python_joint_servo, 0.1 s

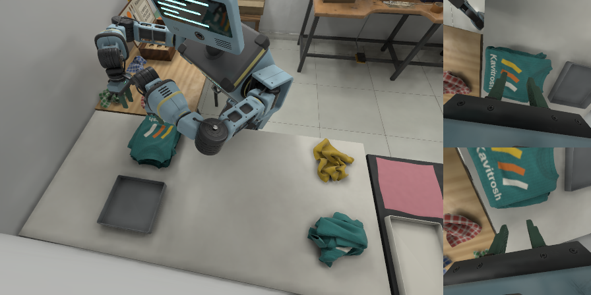R joints 138 42 -88 105 -79 90 -65, 515 -169 1026, 14 11 -98, 76 62 18, 39. L joints 131 14 -79 99 103 -102 37, 438 8 1021, 0 -1 -100, 77 64 -1, 41. Torso joints 359. Base. Camera 604 643 1741, -31 -42 -86, -77 64 -3
right.servo_j([2.404, 0.728, -1.535, 1.825, -1.376, 1.579, -1.135])
right.gripper.move(0.039)
left.servo_j([2.295, 0.253, -1.373, 1.732, 1.804, -1.773, 0.651])
left.gripper.move(0.041)
torso.move(0.359)
base.move(0.000, 0.000, 0.000)

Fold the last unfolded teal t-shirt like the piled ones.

right.servo_j([2.404, 0.724, -1.536, 1.824, -1.376, 1.580, -1.132])
left.servo_j([2.294, 0.257, -1.372, 1.736, 1.804, -1.772, 0.650])
base.move(0.000, 0.003, 0.005)
